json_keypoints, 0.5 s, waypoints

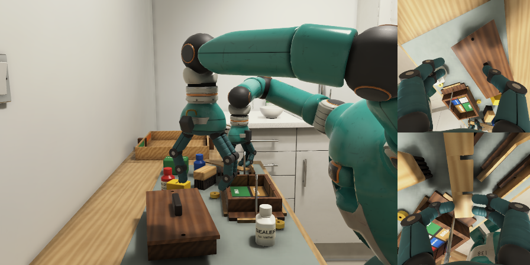R 402 -215 884, 0 -2 -100, -72 -70 1, 28, tips 0 -24 130, 12 21 131, -12 21 130. L 516 255 997, 0 -1 -100, 91 -42 0, 71, tips 0 45 146, 12 -43 147, -12 -43 147. Base. Camera 512 904 1197, 2 -99 -17, -100 -1 -2
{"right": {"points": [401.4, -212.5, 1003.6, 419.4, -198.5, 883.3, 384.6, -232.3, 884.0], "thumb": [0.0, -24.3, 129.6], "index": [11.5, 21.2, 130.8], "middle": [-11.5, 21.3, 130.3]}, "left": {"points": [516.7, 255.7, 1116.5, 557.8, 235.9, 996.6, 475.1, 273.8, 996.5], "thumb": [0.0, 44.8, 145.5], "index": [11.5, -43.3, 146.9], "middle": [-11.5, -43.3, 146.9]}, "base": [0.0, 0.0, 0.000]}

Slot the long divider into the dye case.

{"right": {"points": [401.9, -212.6, 1047.3, 414.5, -204.0, 927.1, 390.4, -227.3, 927.6], "thumb": [0.0, -20.1, 127.7], "index": [11.5, 17.8, 129.5], "middle": [-11.5, 17.4, 129.1]}, "left": {"points": [517.2, 256.3, 1116.8, 558.1, 236.0, 996.8, 475.0, 274.1, 996.9], "thumb": [0.0, 45.9, 146.0]}, "base": [-0.6, -0.2, 0.000]}
